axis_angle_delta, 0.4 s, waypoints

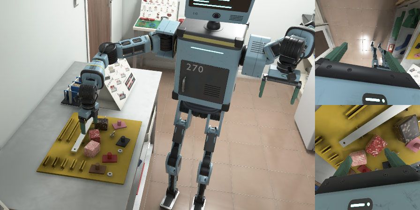R 505 -472 128, -2 -1 -100, -100 8 2, 94. L 479 354 506, 0 0 -100, 0 -100 0, 110. Base. Camera 1676 225 1130, -81 -24 -54, -33 94 7

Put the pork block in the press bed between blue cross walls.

right position: 5.6 4.3 -3.3; rotation: 0.04 -0.37 -0.93 1.6
left position: 0.0 0.0 0.0; rotation: -0.89 0.46 0.02 0.1
base: 0.0 0.0 0.0
